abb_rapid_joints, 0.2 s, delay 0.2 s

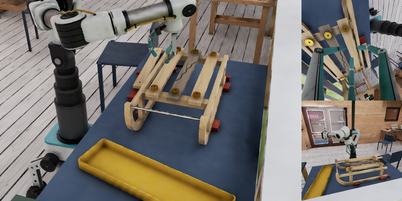R joints 106 51 -89 80 -65 102 85, 539 -209 301, -20 27 -94, -59 73 34, 46, tips 0 -30 199, 25 15 200, -25 14 200. Torso joints 291. Base. Camera 795 -1445 907, -20 82 -54, 97 24 1
MoveAbsJ [105.7,50.7,-89.2,79.9,-65.1,102.1,84.9], vmax, fine, tool0;
g_MoveTo 46.0;
Set_thumb [0.0,-29.7,199.5];
Set_index [25.2,15.0,199.6];
Set_middle [-25.4,14.3,199.6];
Set_torso [291.4];
Set_base [0.0,0.0,0.0];

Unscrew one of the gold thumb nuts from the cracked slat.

MoveAbsJ [109.6,48.7,-95.8,78.9,-81.4,97.1,114.1], vmax, fine, tool0;
g_MoveTo 46.2;
Set_index [25.4,15.2,199.6];
Set_middle [-25.2,14.2,199.6];
Set_base [0.0,0.1,0.0];
